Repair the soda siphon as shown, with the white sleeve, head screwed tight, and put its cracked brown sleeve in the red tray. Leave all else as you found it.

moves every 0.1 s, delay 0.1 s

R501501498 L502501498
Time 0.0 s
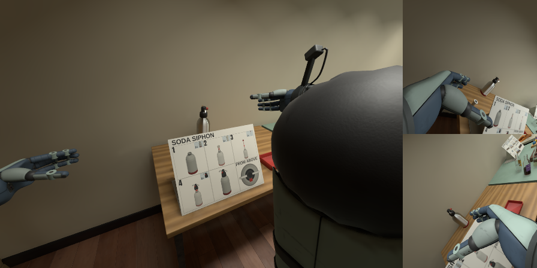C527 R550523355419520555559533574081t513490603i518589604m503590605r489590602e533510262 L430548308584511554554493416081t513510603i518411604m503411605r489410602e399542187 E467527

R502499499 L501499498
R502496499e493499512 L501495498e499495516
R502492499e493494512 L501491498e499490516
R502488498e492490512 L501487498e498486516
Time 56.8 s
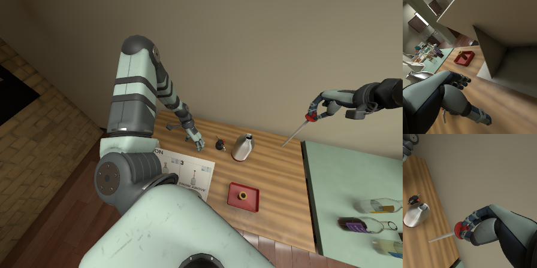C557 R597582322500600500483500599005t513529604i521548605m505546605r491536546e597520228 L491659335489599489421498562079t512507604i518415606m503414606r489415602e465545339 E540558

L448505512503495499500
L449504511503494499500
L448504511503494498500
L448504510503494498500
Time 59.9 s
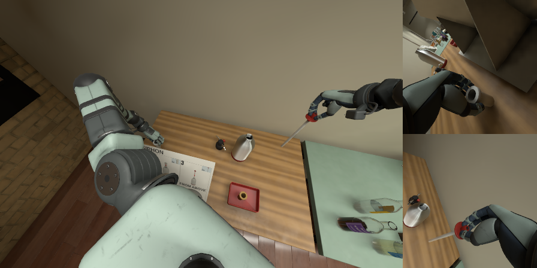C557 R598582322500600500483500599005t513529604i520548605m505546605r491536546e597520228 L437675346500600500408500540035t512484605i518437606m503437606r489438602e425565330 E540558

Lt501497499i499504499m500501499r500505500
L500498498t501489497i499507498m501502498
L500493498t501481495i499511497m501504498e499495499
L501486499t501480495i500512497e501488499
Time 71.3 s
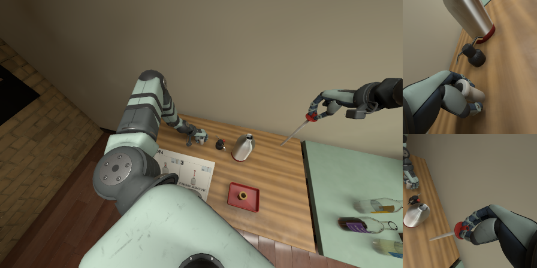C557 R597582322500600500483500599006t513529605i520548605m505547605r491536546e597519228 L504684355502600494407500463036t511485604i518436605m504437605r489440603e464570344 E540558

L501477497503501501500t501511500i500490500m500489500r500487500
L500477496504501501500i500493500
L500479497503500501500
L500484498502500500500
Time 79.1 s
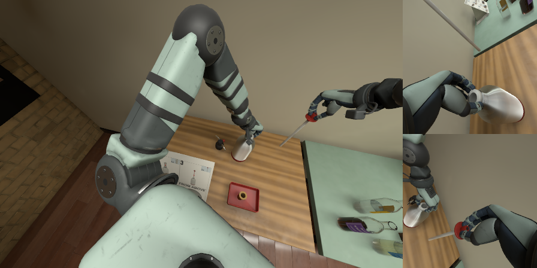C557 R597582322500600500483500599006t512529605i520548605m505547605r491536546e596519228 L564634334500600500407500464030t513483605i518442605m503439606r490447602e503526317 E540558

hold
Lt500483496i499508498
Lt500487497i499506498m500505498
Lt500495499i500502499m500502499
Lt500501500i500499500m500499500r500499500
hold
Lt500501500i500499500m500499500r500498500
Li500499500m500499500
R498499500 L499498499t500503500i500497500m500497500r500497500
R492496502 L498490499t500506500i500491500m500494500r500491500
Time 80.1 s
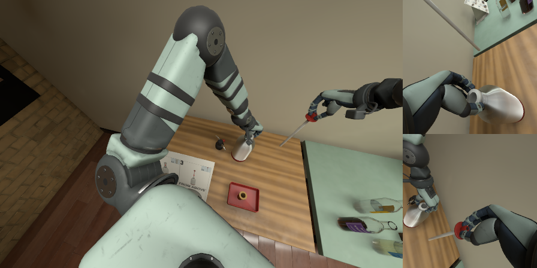C557 R597582322500600500483500599006t512529605i520548605m505547605r491536546e596519228 L564634334500600500407500464034t513485605i518440605m503437606r490445602e503527317 E540558

R486493505 L495481501501501498500t500508500i500489500m500492500r500486500
R478489509 L484480509502501495500t500509500i500489500m500490500r500488501
R472486512 L472487518504501493500t500510500i500490500m500490500r500486500e467496517
R466485516500500499500 L465505523503500493500t499511500i500490500m500489500r500486500
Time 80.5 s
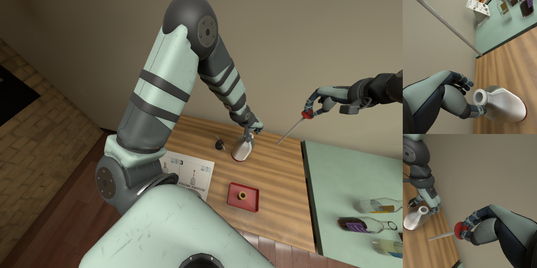C557 R592580324500600500483500599006t512529605i520548605m505546605r491536546e593518230 L561628335503600502407503465051t513493605i518429605m503429606r490432602e497523317 E540558

R463486518499500499500 L465523525502499494500t500511499i499491500m500489499r500487499
R463490518 L468537521501498497500t500507500i499493500r500491500
R464495517 L472544515500497499500i500495500r500495500
R470500513 L476547508499497502500i500498500m500499500
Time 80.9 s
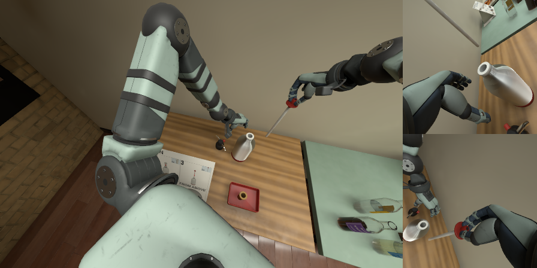C557 R578574332501600499483501599006t512529605i520548605m505546605r491536546e586516237 L548636345511599505408512464076t513506604i518417606m503416605r490417602e487530329 E540558

R475503510 L478546503498496504500
R482504506 L480542499498496505500
R487503504 L483538497497496505500
R494501501 L488529497497496505500
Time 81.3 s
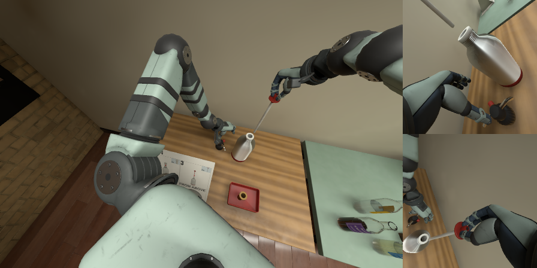C557 R567575337501600499483501599006t512529605i520548605m505546605r491536546e579516242 L538656347506600503409507459079t513506605i518415606m503415605r490414602e487545336 E540558

R498500499 L492519498498497504500
L496509498
hold
hold
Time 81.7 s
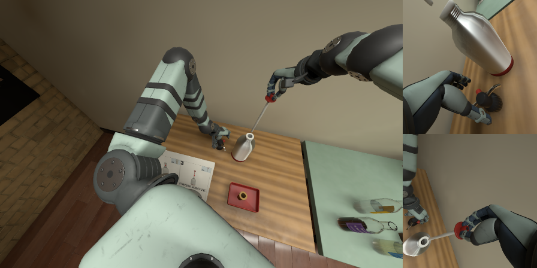C557 R565576338501600499483501599006t512529605i520548605m505546605r491536546e578516243 L533666347500600500411500455079t513506605i518415606m503415605r490414602e489551337 E540558

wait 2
L500499499
hold
L501499498
hold
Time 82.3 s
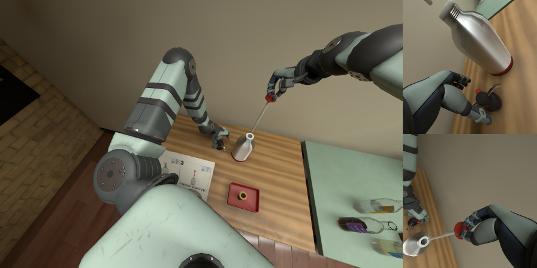C557 R565576338501600499483501599006t512529605i520548605m505546605r491536546e578516243 L533666347500600500411500455079t513506605i518415606m503415605r490414602e489551338 E540558

hold
L500499499
Rt503514495i498491497m500496498
R500500497
R499501495
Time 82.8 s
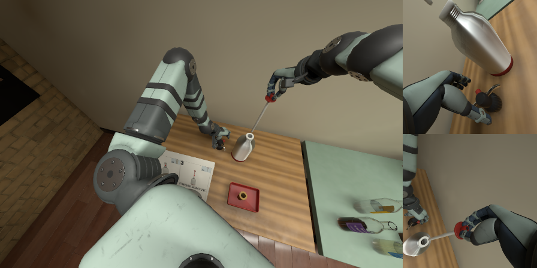C557 R565576338501600499483501599006t513529605i520548606m506547605r491536546e578516243 L533666347500600500411500455079t513506605i518415606m503415605r490414602e489551338 E540558

R499501493
R498501492
R498502493
R499503495
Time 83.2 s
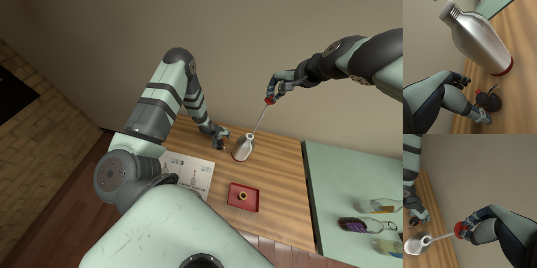C557 R564576336501600499483501599006t513529604i520549606m506547605r491536546e579516242 L533666347500600500411500455079t513506605i518415606m503415605r490414602e489551338 E540558

R500504496
R500505497
R500506497
R500505498
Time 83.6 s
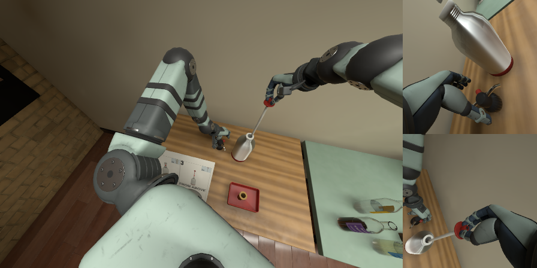C557 R564579335501600499483501599006t513529604i520549606m506547605r491536546e580516242 L534666347500600500411500455079t513506605i518415606m503415605r490414602e489551338 E540558

R500505498
R500505498
R500505498
R500503498
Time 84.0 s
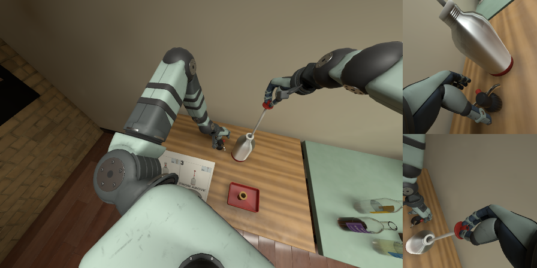C557 R564581335501600499483501599006t513529604i520549606m506547605r491536546e580516242 L533666347500600500411500455079t513506605i518415606m503415605r490414602e489551338 E540558

R500501498
hold
Rt501513496i498489496
Li500499500m500501500
R500506498 L500503499t500496500i500502500m500504500r500503500
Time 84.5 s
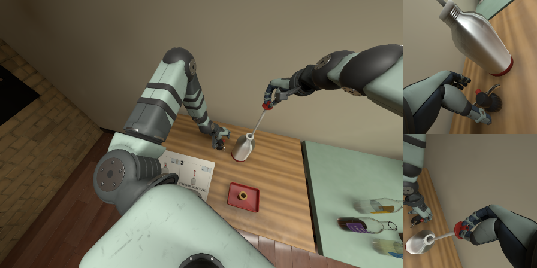C557 R564582335501600499483501599006t513529604i520548606m506547605r491536546e580517242 L533666347500600500411500455079t513506605i518415606m503415605r490414602e489551338 E540558

R500517498e507510506 L500510499i500504500r500504500
R500530498 L501516499i500503500
R501539499 L501518500i500499499
R500547499 L501520500i500496498
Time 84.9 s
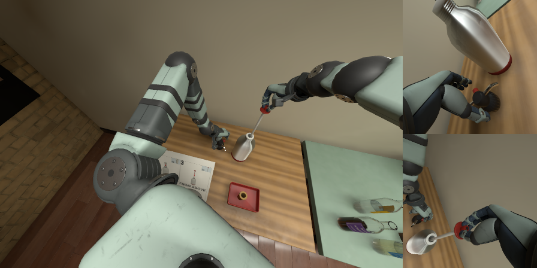C557 R564589335501600499483501599006t513529605i520548606m506547605r491536546e583519244 L534670347500600500411500455070t513502605i517421607m503419605r490418602e490555338 E540558

R499551498 L500522499i500496498
R500552497 L500520499t500496500i500494498m500502500
R500550498 L500515499t500490501i500498499m500503500
R500545498 L499512498t500497500i500494498m500501500r500502500
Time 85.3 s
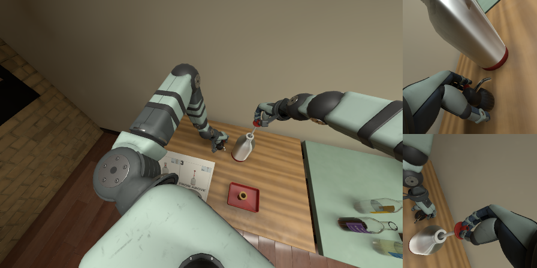C557 R564610335501600499483501599006t513529605i520548606m506547605r491536546e586528250 L534679347500600500411500455069t513501605i517420607m503419605r490418602e492564339 E540558

R500537498 L499510498t500504500i500501499m500499500r500501500
R500527498 L500509499i501497497
R500518498e505516506 L501507499r500499500
R500513499 L500504498i501495497
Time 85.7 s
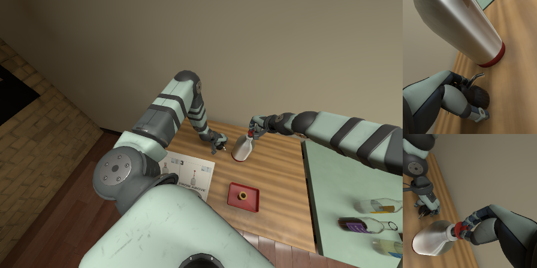C557 R564627335501600499483501599006t513529605i520548606m506547605r491536546e587537256 L533684347500600500411500455068t513501605i517421607m503420605r490419602e493568339 E540558

R500510499 L500501498i500499499
R500507498 Li500501501
hold
hold
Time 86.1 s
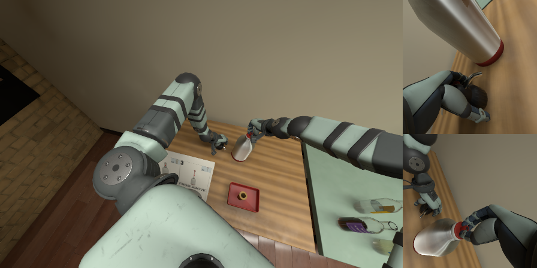C557 R564631335501600499483501599006t513529605i520547606m506546605r491536546e588540257 L534685347500600500411500455071t513502605i518418605m503420605r490419602e493570339 E540558

hold
Rt501514495i498492497
Rt501505499i500504500m500502500r500499501
Rt498483502i501527500m501520502r500497513
Rt498458496i500550492m502545497r499512540
R500501499t501447489i499555485m498553490r497554547
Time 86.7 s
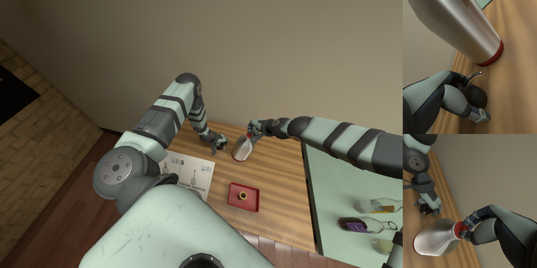C557 R564631335501600499483501599013t513527605i520554606m506551606r491534550e588541258 L534685348500600500411500455071t513502605i518419605m503420605r490419602e493570339 E540558

Rt500459486i498536485m497541487r498573528
Rt499475486i497516491r500559504
Rt500489491i498506495m498508495
Rm499506495r500511494
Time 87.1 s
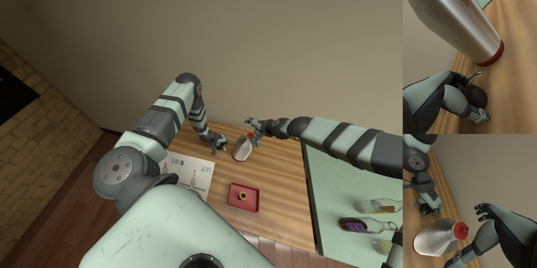C557 R564632335501600499483501599081t512474594i519607592m504605595r489598594e588541257 L534685347500600500411500455071t513502605i518419605m503420605r490419602e493570338 E540558

R500497498r500507496 L500499499t500499500i500502500m500503500r500501500
R500492499 Lt500496500i500505500m500506500r500505500
R501486498500501501500 Lt500492500i500508500m500509500r500508500
R503485497501502504500r500501499 Lt500490500i500510500m500510500r500510500
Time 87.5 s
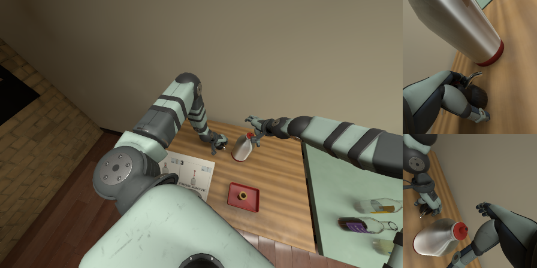C557 R564630335501600499483501599081t513469589i518610590m503611591r490610588e588540257 L534685347500600500411500455067t513501605i518421605m503422605r490420602e493570339 E540558

R505488496502503507500 Lt500490500i500511500m500511500r500511500
R507495495503505511500 Lt500490500i500511500m500505501r500511500
R509500494503507515500 Lt500496500i500511500m500497500r500511500
R509504493504508516500 Lt500494499i500502499m500503499r500504500
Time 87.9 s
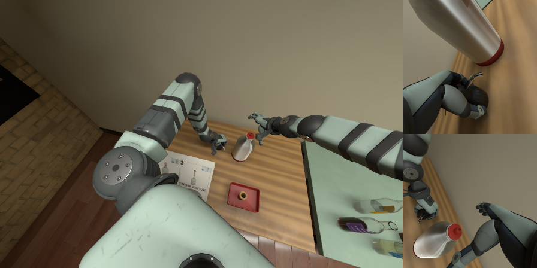C557 R566626334491600502488497599081t513469589i518610589m503611590r490611587e593539253 L534685347500600500411500455046t513492605i518434606m503432606r490433602e493570339 E540558

R508507493504508516500 Lt501480497i499508498m500508498r500503499
R508510492504508516500 Lt502466492i499515497m500511498r500501499
R507512492504507516500 L500498499t502465491i499517496m500510498r500504499
R507515492504507515500 L500492499t502464489i499520495m501514497r500505499
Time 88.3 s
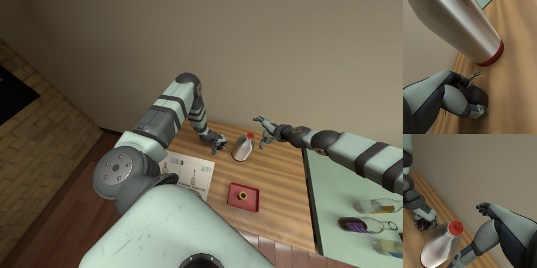C557 R568629332469595509501491600081t513469589i518610589m503611590r490611587e603547246 L533685347500600500411500455043t514490605i518435605m503432605r489437602e493570339 E540558

R507516492504508515500 L500485499i499521495m501515497
R506517492504508516500 L500477499
R506518492504508516500 L501470499501500500500t500473494i500516497m500512498
R506520492504508515500 L503460498t499471492
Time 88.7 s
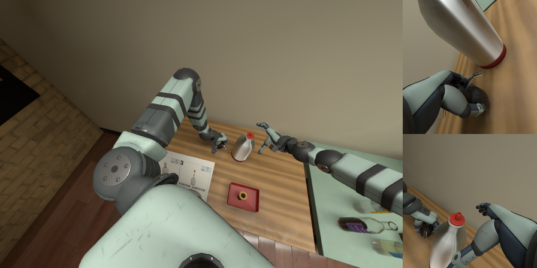C557 R570636329449584519515487598081t513469589i518610589m503611590r490611587e611559240 L534680347500600500411500455042t514489605i518436605m503432605r489437602e492565339 E540558

R506520492504509515500 L506453496502500500500t500467491i499518496m501513497e494459494
R505520493504509515500 L510449494t500464489i499520495m501514497r501505499
R505520493504509515500 L512448493
R505520493505508515500 L512448493
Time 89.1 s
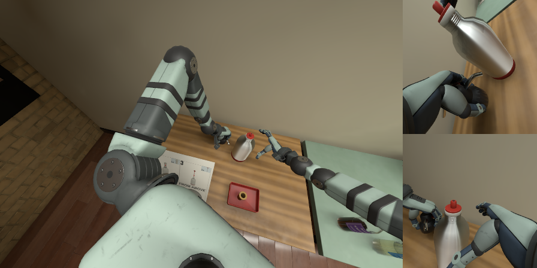C557 R572644327435570530530487595081t513469589i518610589m503611590r490611587e615573235 L536661346501600502411502455042t514489605i518436605m503433606r489437602e490548336 E540558

R504519494505508515500 L513448492
R503518495505509515500 L514449492
R502517495504509515500 L515450491
R502515496504509515500 L517451491
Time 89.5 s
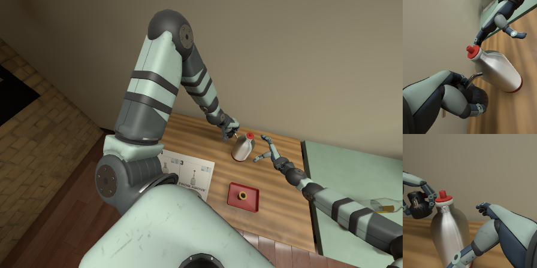C557 R574652325426552543544489589081t513469589i518610589m503611590r490611587e614588231 L542639343501600502411502455042t514489605i518437605m503433606r489437602e488529327 E540558

R501513497505509515500 L519455490499500501500
R499512498505509514500 L523467489
R498510499505509514500 L527480488499500500500
R497507501505508513500 L529493486499500500500
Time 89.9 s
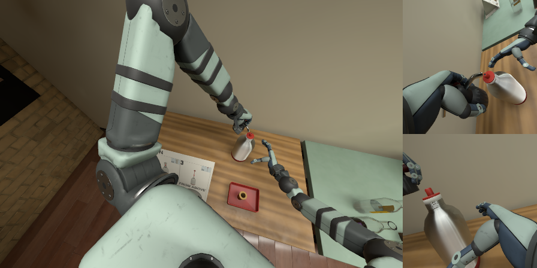C557 R575658325423532555557495582081t513469589i518610589m503611590r490611587e611601228 L551621339500600501411500455042t514489605i518437605m503433606r489437602e488516316 E540558

R497505501504507511500e488523496 L527502487
Re493514497 L520507490
L512507493
R498498500500500500500 L505504496
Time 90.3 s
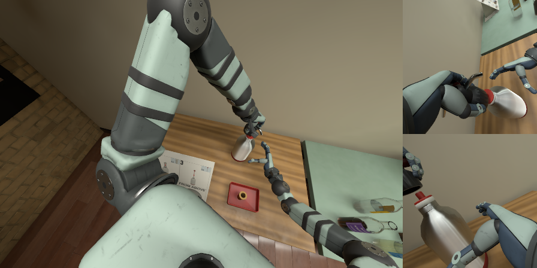C557 R574659326425517564565500576081t513469589i518610589m503611590r490611587e606609227 L562621334500600500411500455042t514489605i518437605m503433606r489437602e497517312 E540558

hold
hold
R499500499
L499499499t499464489m501514496r501505499
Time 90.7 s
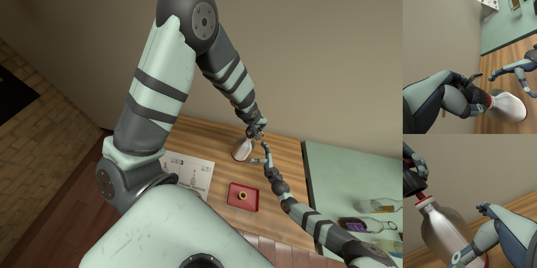C557 R574659326425517564565500576081t513469589i518610589m503611590r490611587e606609227 L564622334500600500411500455042t514489605i518437605m503433606r489437602e499518312 E540558

hold
hold
R498499500 L498499499
hold
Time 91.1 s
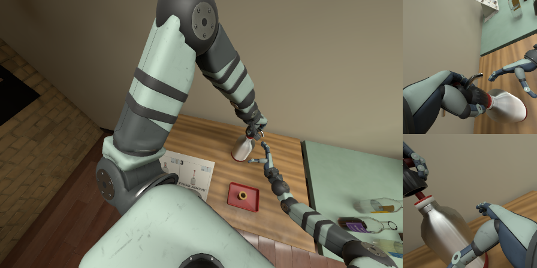C557 R574659326425517564565500576081t513469589i518610589m503611590r490611587e606610227 L564622334500600500411500455042t512490605i518437605m504433605r489437602e499518312 E540558

hold
hold
Rt500502502i500498502m500498502r500498502
R497500501i500499501m500499501r500496503 L500501499
R496500503t500507505i500496503m500497502 L500502499t502464489
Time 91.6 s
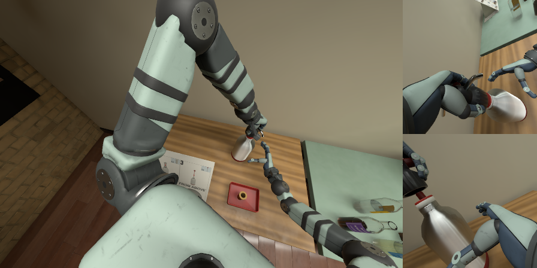C557 R573659326425517564565500576081t513469590i518610590m503611591r490611588e606610227 L563622334500600500411500455042t512490605i518437605m504433605r489437602e499518312 E540558

R495500503t500500501i500499501m500498501r500499501 L500503499
R494500503t500502501i500498501r500499501 L500503499
R494501503t500510506i500493504m500496502r500500501 L500503499
R495500503t500499500i500499501m500499502 L499503499
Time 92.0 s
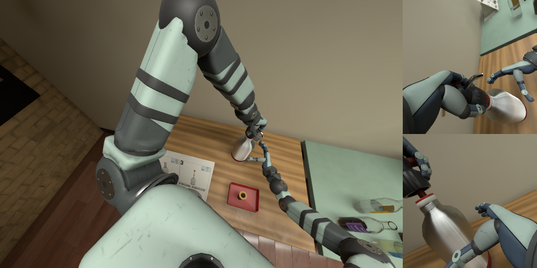C557 R572660327425517564565500576081t513472593i518607592m503608592r490608590e605610228 L564624333500600500411500455042t512490605i518437605m504433605r489437602e500519312 E540558

R495500503t500505503i500497502m500498501 L499503499
R494500503t500495497i500503499m500501501 L499503499
R494500503t500496497 L500503499
R495500503m500501500 L499503499t503464489m499514496
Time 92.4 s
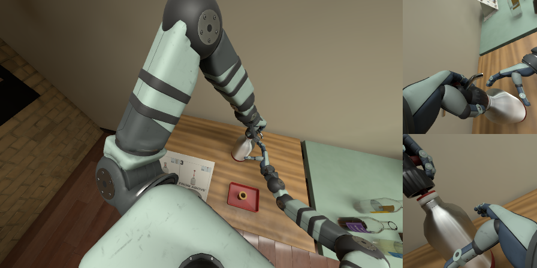C557 R570660329425517564565500576081t513477595i518604594m503606594r490608591e604611230 L564626333500600500411500455042t512490605i518437605m504433605r489437602e501521313 E540558

R495500503 L499503499
R495500503 L499503499
R495500503 L499502499
R495500503 L499502499
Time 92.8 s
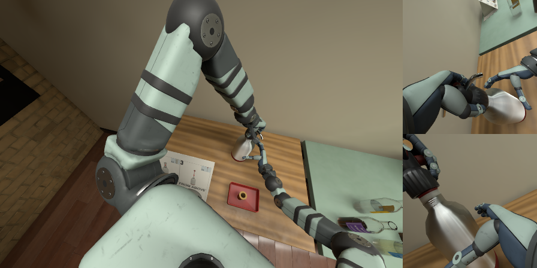C557 R568661331425517564565500576081t513472592i518606593m503607594r490608591e603612231 L564627333500600500411500455042t513490605i518437605m502433605r489437602e502522313 E540558

R494500503 L499503499
R495500503 L499503499
R495500503 L499503499
R495500503 L499503499
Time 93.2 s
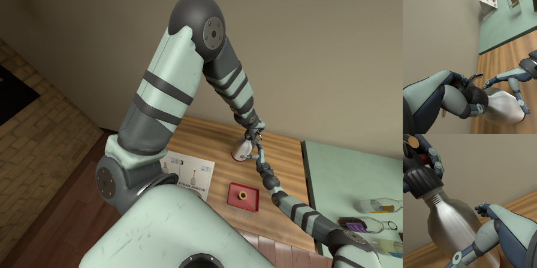C557 R566661332425517564565500576081t513472592i518606593m503607594r490608591e601612233 L564629333500600500411500455042t513490605i518437605m502433605r489437602e502523314 E540558

R495500502 L499503499
L499504500
L499505500
L499505499
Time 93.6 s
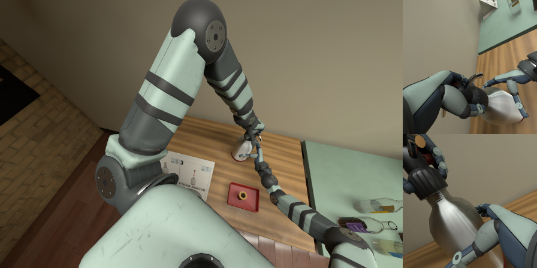C557 R564661333425517564565500576081t513472592i518606593m503607594r490608591e600613234 L564631333500600500411500455042t513490605i518437605m502433605r489437602e503524315 E540558

L499504499
L499499499
hold
hold
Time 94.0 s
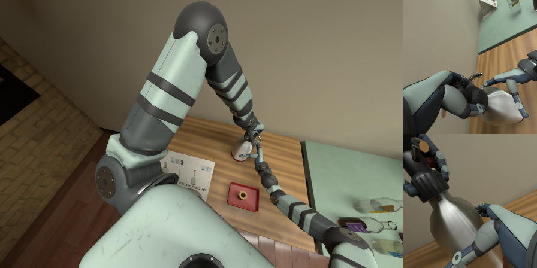C557 R565661333425517564565500576081t513472592i518606593m503607594r490608591e600613234 L564632334500600500411500455042t514490605i518437605m502433605r489438602e504525315 E540558

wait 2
Lt500463489i498519495r502505500
Rt500503502i500496503m500496502r500496503 Lt499477495i499511497m501508498r501503500
Rt500506505i500492506m500493505r500493505 Lt500496500i500502500m500502500r500501500
Rt500509507i500489507m500490507r500490507 Lt500501500i501500500m500499500r500500499
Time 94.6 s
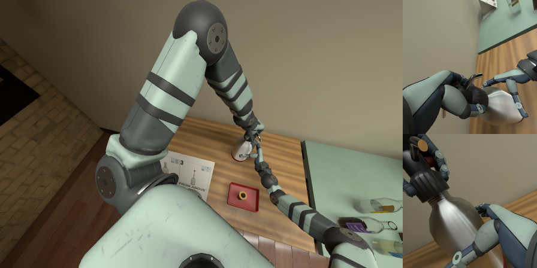C557 R565661333425517564565500576081t513472593i518606594m503606595r490607592e600613234 L564632333500600500411500455043t513490605i518437605m502433605r490437602e504525315 E540558

Rt500510506i500489507m500489507r500489507 Li501500500r500499499
Rt500508504i500489506m500489506r500489506 Li500499500m500499500r500499500
Rt500501501i500489505m500489504r500489504 Lt501500500m500499500r500498500
R500498499t500491494i500494502m500490502 L499496500501500498500t500503500i500496500m500496500r500495500
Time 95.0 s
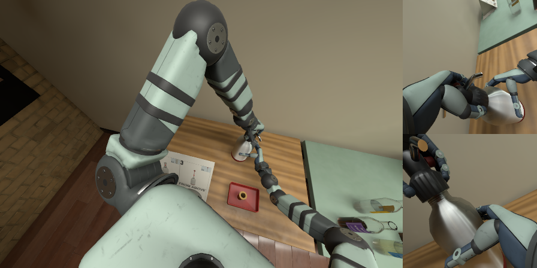C557 R564661333425517564565500576081t513482599i518593602m503594603r490594600e600613234 L564632333500600500411500455047t513493605i519435605m502431605r489436602e504525315 E540558

Rt500500499m500501500 L497487502504500491500t500506500i500491500m500492500r500490500
Rt500504500i500497501m500503499 L495479504507501486500t499508499i499489500m501490500r500489500
Rt500511505i500495502m500500501r500497500 L494477507508502484500t499509499i499489500m501490500r500489500
Rt500509503i500494502m500497501 L495480509507504483500t499508500i499490500m501490500r500490500
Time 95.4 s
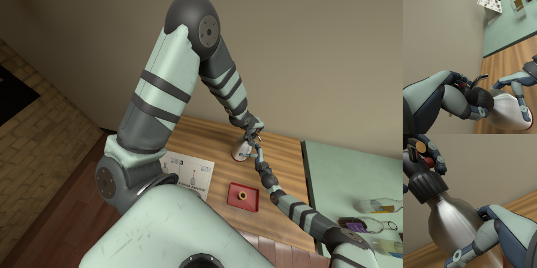C557 R565661333425517564565500576081t513481598i518588604m503590604r490587602e600613233 L563627334511599506411512455060t513498605i518427606m502424605r489427602e499522316 E540558

Rt500507503i500492502 L496483513507506484500t500508500i500493500m500489500r500491500
Rt500507503i500491503m500498501r500498501 L500487516506508486500t500507499i500491499r500492500
Rt500508503m500498501r500497501 L506491517504511488500m500496500r500494500
R498500499t500510503i500492502 L514494516502512492500r500495500
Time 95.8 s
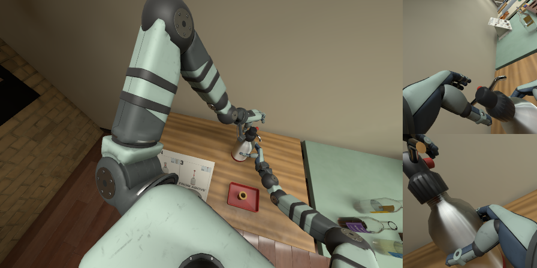C557 R565661333425517564565500576081t513484600i518587605m503587605r490585602e601613233 L564620340534593514414537465081t513508604i518415605m503411606r489415602e488525324 E540558

Rt500511503i500490502m500498500r500499500 L522497514501509496500
R498501499t500512504i500490503 L529499507501506499500
R498502499 L534499496
R498502499t499514504i499489503m500497500r500497500 L531499485
